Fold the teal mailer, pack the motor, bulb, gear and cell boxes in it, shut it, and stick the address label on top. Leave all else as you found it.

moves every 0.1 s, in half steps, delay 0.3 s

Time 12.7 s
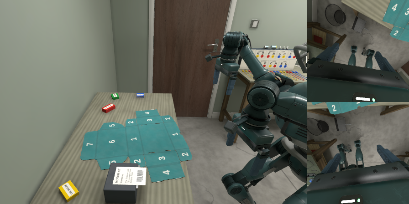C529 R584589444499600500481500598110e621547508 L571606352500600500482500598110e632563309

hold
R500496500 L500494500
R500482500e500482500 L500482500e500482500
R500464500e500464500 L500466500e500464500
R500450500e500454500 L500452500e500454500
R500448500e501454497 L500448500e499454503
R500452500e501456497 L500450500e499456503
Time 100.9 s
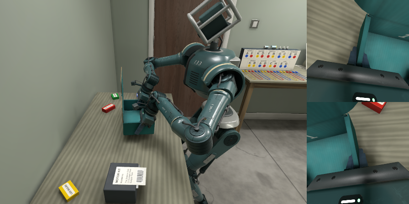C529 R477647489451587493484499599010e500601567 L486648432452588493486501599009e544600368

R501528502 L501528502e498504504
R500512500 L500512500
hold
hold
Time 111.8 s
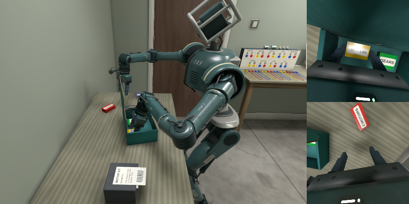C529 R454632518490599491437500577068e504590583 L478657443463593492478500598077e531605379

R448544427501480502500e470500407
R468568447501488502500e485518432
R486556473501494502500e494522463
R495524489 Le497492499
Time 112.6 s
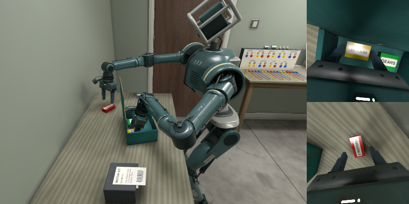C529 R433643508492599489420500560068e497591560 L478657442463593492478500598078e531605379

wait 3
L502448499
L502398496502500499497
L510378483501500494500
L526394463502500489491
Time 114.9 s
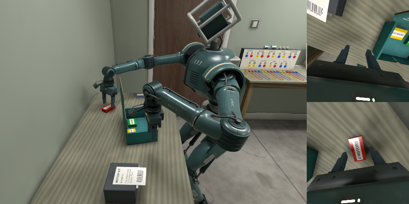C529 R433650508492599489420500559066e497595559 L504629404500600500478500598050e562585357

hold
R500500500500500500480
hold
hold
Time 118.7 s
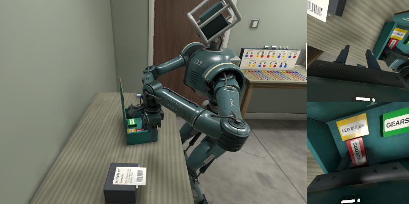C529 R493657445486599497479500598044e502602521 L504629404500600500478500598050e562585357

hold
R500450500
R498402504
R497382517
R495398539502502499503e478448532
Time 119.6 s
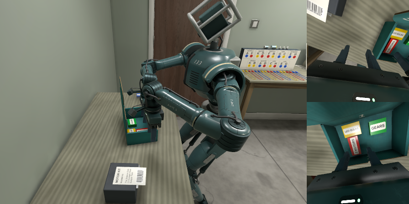C529 R492636449486599497479500598053e499593525 L504629404500600500478500598050e562586357

R490504623501504494500e502492620
R489504622502504496504
R490504623504504495500
R488502624503506493503
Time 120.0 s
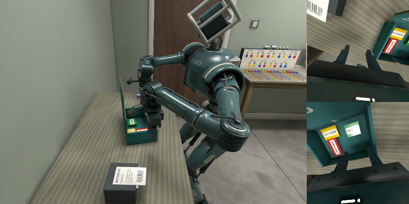C529 R490632475490599497483501598056e496592547 L504629404500600500478500598050e562586357

R487502623501506494500
R489502622501504494500
R489502622501504494500
R489502622502504496504
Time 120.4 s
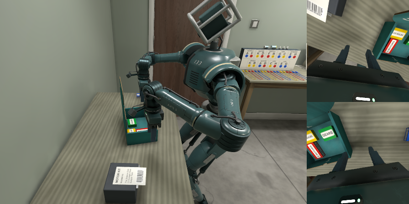C529 R487632501493600499486500599063e500592572 L504629404500600500478500598050e562586357

R489502622502506496500
R489502619501506494500e570482578
R488502620501504494500e573478571
R488510617502504496503
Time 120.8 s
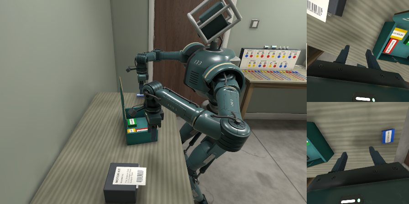C529 R485633526496600499489500599067e512592594 L504629404500600500478500598050e562586357

R492542591
R495570559502504499500
R498556528502502499500
R500522510
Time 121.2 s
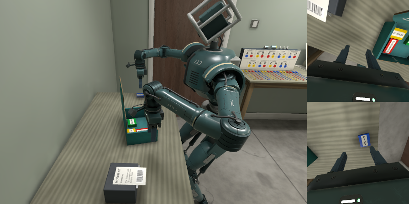C529 R483635551499600500492500600070e527588609 L504629404500600500478500598050e562586357

hold
hold
R499536498500498500500
R501570497500496500494
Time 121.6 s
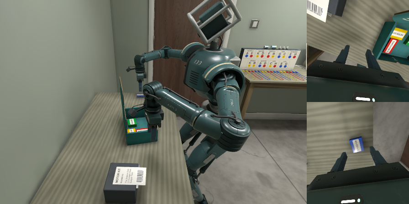C529 R482644556500600500493500600070e533590612 L504629404500600500478500598050e562586357

R502576499
R502556499
R502532499
hold
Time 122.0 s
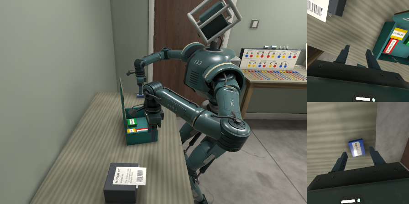C529 R482653556500600500492500600064e533592612 L504629404500600500478500598050e562586357

hold
R500498500500500500480
hold
hold
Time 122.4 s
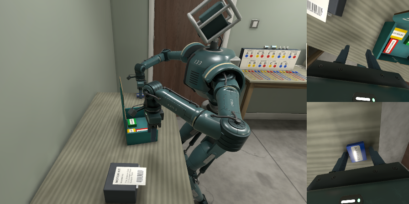C529 R483659556500600500492500600064e533595611 L504629404500600500478500598050e562586357

hold
R500500500500500500497
hold
hold
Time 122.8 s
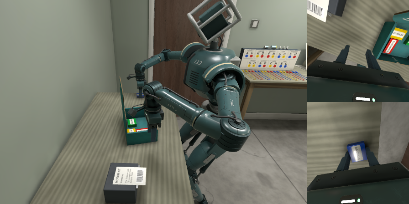C529 R483658556500600500492500600046e533595611 L504629404500600500478500598050e562586357

R499446498
R499394496
R499376477500498500500e479460495
R504396449e463474482
R506434413500496500500e440494459
R510472384500494500500e422510435
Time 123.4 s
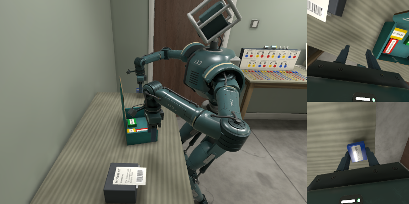C529 R482648556500600500492500600046e532592612 L504629404500600500478500598050e562586357

R510494370500494500500e415514418
R512498368500494500500e418512408
R510500370500494500500e425510401
R510500370500494500500e432508394
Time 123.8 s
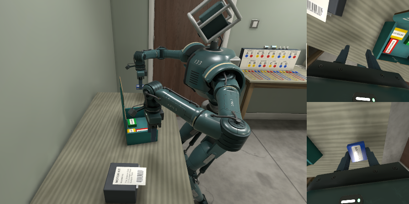C529 R484633536500600500488500599046e521589604 L504629404500600500478500598050e562585357

R511498367e441504385
R512500368497494499500e452504380
R512500368497494499500e463502382
R511504371498494501500e474502380
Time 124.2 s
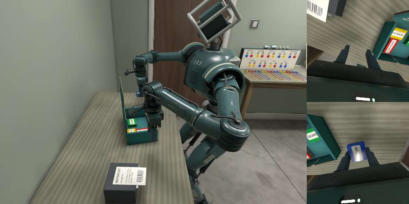C529 R486633512500600501484499599046e505592583 L504629404500600500478500598050e561586357

R510522380500494500500e485506386
R509550397
R505588436498498501500
R502610474
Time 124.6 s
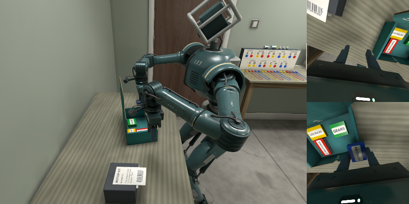C529 R489633481500600500480500598046e496592557 L504629404500600500478500598050e561586357

R501588497
R499548503
R498526501
R498524501500500500508
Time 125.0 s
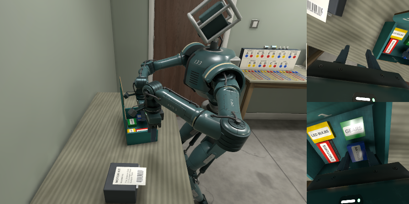C529 R490652469500600501479499598046e497599543 L504629404500600500479500598050e562585357

R500514500
R500504500
hold
hold
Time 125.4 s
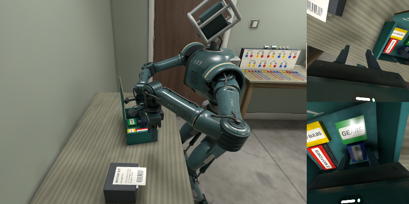C529 R489657469500600500479500598052e498603544 L504629404500600500478500598050e562585357

hold
R500450500
R499400503e485450503
R494380516e483436514
R490394538
R481426571
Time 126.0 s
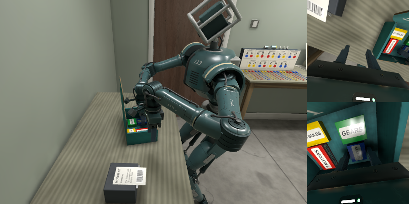C529 R489654470500600500479500598054e498602544 L504629404500600500478500598050e562585357

R474458600500500500497
R470480615e513482607
R469486618e521466612
R469488618e529468606 L500500500
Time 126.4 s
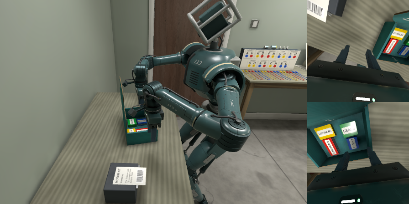C529 R487633477499600500479500598054e495591551 L504629404500600500478500598050e562585357

R471490610
R483494570
R494498526
hold
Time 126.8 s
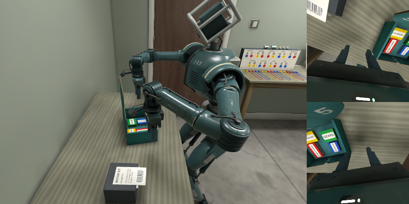C529 R481629502499600500479500598051e500586574 L504629404500600500478500598050e562586357

R499500498502500499500
hold
hold
R485482486493470505500 L499494498514518510500
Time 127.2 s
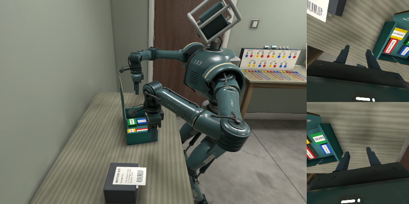C529 R479628511499600500479500598051e503586581 L504629404500600500478500598050e562586357

R469464473486440507500 L497488499528536520500
R462454465482426510500 L499484498534544525500
R465454466482426510500 L497482499534544525500
R465456466483426511500 L497482499534544525500
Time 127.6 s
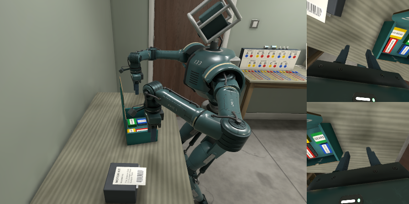C529 R478627510499600499472501596051e503585580 L503628404498600504483496598050e564585357

R465456466483424511500 L499482498534544525500
R465456466485424510500 L496482498534544528500
R466454468484426509500e489482473 L492484498532544529500
R467454467482426510500 L484484499531542532500
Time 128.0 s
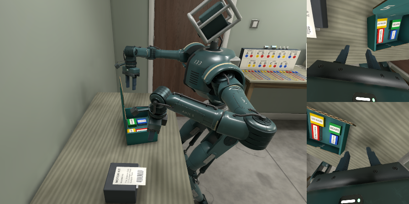C529 R470617503496599485426507567051e501583577 L503625404486594531517471594050e578580354

R470456463482426510497 L479486497531540535500
R476462444485432510500 L469488497532536539500
R487468421487444509496 L459490497529532543500
R504482403492466506500 L448492495529528546500
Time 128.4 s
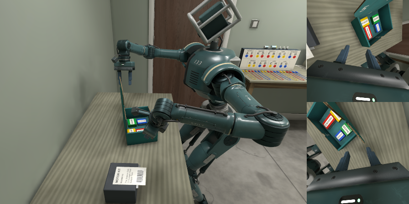C529 R463608496501596473402507519051e499580571 L501621404481580557551458575050e585578354

R517494394497488502497 L443492495528524548500
R524502389e495484419 L443492495529524550500
R525504388501500502496 L442492493529524550500
R525502388 L438492494528524548500
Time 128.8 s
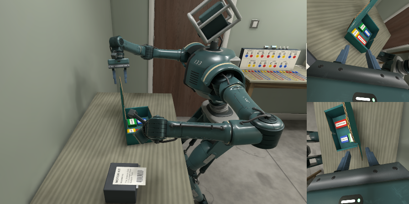C529 R460601481508594467402501479045e495578557 L493619403477558578578463551050e581581354

R525502388500500500497 L432492496527522547500
R525502391 L422494500519516535500e408566536
R523504399498502501483 L421498505511508519500e411564544
R514502435 L446500520505502507500e443548534
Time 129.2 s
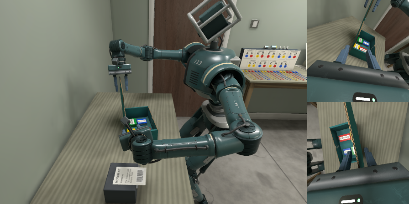C529 R465601457508594467403501478038e495575538 L481617402475531592594485530050e569589356

R506500477498500501474 L475500534501500502500e481528518
R500500500500500500500 L492500542e498522508
L494500541e500520507
L497500524e501512504
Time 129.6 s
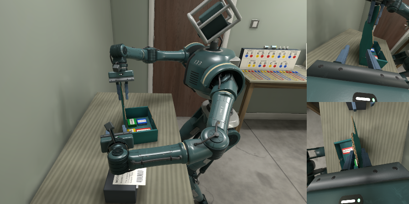C529 R470602437508594467402501478018e499572519 L466617403479517596598499521050e552601364

hold
L501500502
hold
L503500501
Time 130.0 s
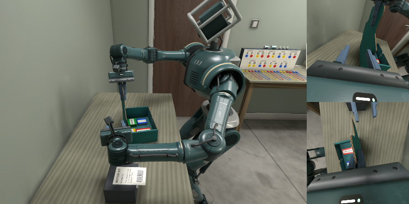C529 R470602437508594467402501478002e500572519 L465616411479517596598499522050e551605366

L520500508
L540500519e543508485
L549500529e552508484
L543500538e544510490
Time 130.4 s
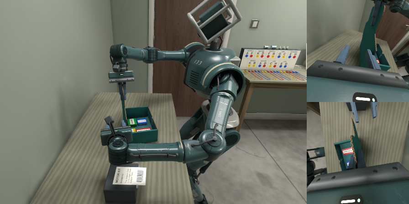C529 R470602437508594467402501478002e499572519 L465616411479517596598499522050e552605365

L531500549e528510495
L518500555e514512500
L503500558e499512506
L492500559e485512510
